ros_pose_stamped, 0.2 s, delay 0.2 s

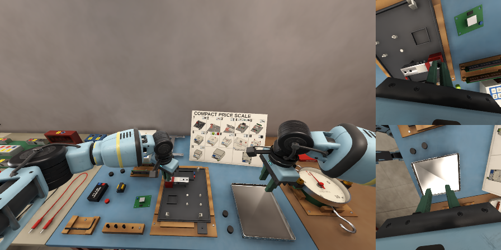R 389 -265 185, 0 1 -100, 100 1 0, 33. L 471 110 79, 0 0 -100, 47 88 0, 8. Base. Camera 118 3 601, 84 3 -55, 3 -100 0
right_pose: {position: {x: 0.3886, y: -0.2650, z: 0.1849}, orientation: {x: -0.703, y: -0.711, z: -0.004, w: 0.001}}
right_gripper: {position: 0.0333}
left_pose: {position: {x: 0.4713, y: 0.1099, z: 0.0792}, orientation: {x: -0.242, y: -0.970, z: 0.002, w: 0.002}}
left_gripper: {position: 0.0085}
base: {forward: 0.0000, left: 0.0000, turn_left: 0.000}

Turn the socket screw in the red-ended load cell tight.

right_pose: {position: {x: 0.3885, y: -0.2649, z: 0.1850}, orientation: {x: -0.703, y: -0.711, z: -0.004, w: 0.001}}
right_gripper: {position: 0.0328}
left_pose: {position: {x: 0.4717, y: 0.1101, z: 0.0798}, orientation: {x: 0.212, y: -0.977, z: -0.001, w: 0.002}}
left_gripper: {position: 0.0235}
base: {forward: 0.0000, left: 0.0001, turn_left: 0.000}
